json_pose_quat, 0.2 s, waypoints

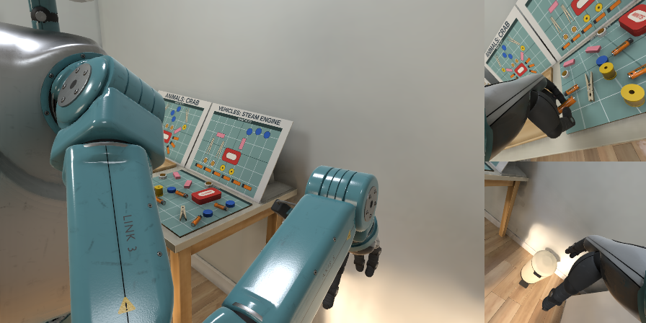R 351 -444 884, 0 0 -100, 100 0 0, 96, tips 15 -12 123, 21 106 124, 4 106 125. L 367 378 790, 0 1 -100, -95 -31 0, 2, tips 18 -36 105, 18 -60 107, 6 -45 64. Base. Camera -80 -613 1242, 67 66 -34, 71 -70 4
{"right": {"position": [0.351, -0.444, 0.884], "rotation": [0.001, 0.707, 0.707, 0.001], "gripper": 0.096, "thumb": [0.015, -0.012, 0.123], "index": [0.021, 0.106, 0.124], "middle": [0.004, 0.106, 0.125]}, "left": {"position": [0.367, 0.378, 0.790], "rotation": [0.002, -0.808, 0.589, 0.003], "gripper": 0.002, "thumb": [0.018, -0.036, 0.105], "index": [0.018, -0.060, 0.107], "middle": [0.006, -0.045, 0.064]}, "base": [0.000, 0.000, 0.000]}

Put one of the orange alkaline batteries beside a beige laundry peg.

{"left": {"position": [0.364, 0.376, 0.784], "rotation": [0.000, -0.739, 0.674, 0.000], "gripper": 0.000, "thumb": [0.018, -0.039, 0.104], "index": [0.019, -0.055, 0.105], "middle": [0.006, -0.045, 0.063]}}
